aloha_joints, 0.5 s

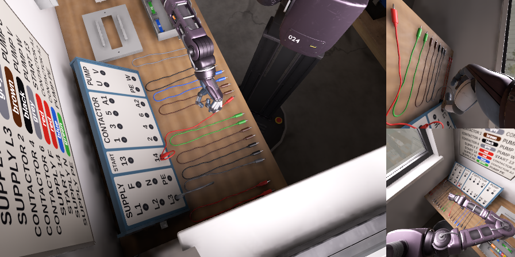R joints 56 82 -74 136 59 -33 -43, 413 -195 168, 67 -10 -74, 1 99 -12, 10, tips 14 24 91, 14 55 92, 5 37 62, -8 34 56, -18 33 50. Torso joints 742. Base. Camera 760 -109 958, -32 -11 -94, -43 90 4
[0.976, 1.430, -1.299, 2.371, 1.023, -0.584, -0.747, 0.12, 0.014, 0.024, 0.091, 0.014, 0.055, 0.092, 0.005, 0.037, 0.062, -0.008, 0.034, 0.056, -0.018, 0.033, 0.050, 0.742, 0.000, 0.000, 0.000]

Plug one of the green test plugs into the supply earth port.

[0.960, 1.373, -1.284, 2.314, 1.336, -0.635, -0.463, 0.13, 0.014, 0.023, 0.091, 0.014, 0.055, 0.092, 0.005, 0.037, 0.063, -0.008, 0.034, 0.056, -0.018, 0.033, 0.049, 0.742, 0.000, 0.000, 0.000]
